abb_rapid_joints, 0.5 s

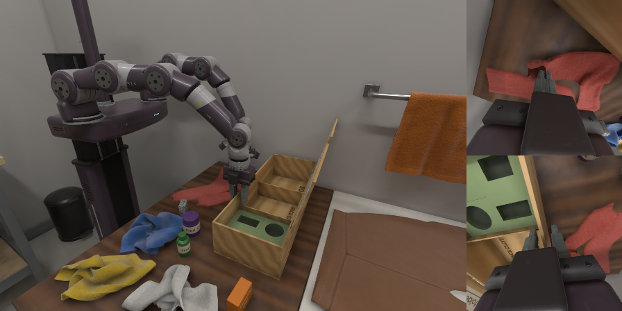R joints -6 78 1 52 0 48 105, 604 -127 93, 1 0 -100, -99 16 0, 30. L joints -7 70 12 68 -1 31 22, 530 131 47, -2 1 -100, 24 -97 -2, 2. Torso joints 822. Base. Camera 797 -722 532, -31 86 -41, 94 34 -1
T_ROB_R: MoveAbsJ [-6.5,78.4,1.1,52.1,0.3,47.8,105.3], vmax, fine, tool0;
T_ROB_R: g_MoveTo 29.5;
T_ROB_L: MoveAbsJ [-7.3,69.5,12.2,68.4,-1.2,31.0,22.1], vmax, fine, tool0;
T_ROB_L: g_MoveTo 2.3;
Set_torso [822.1];
Set_base [0.0,0.0,0.0];

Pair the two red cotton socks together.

T_ROB_R: MoveAbsJ [-3.9,76.5,2.3,54.5,0.5,46.3,101.8], vmax, fine, tool0;
T_ROB_L: g_MoveTo 0.0;
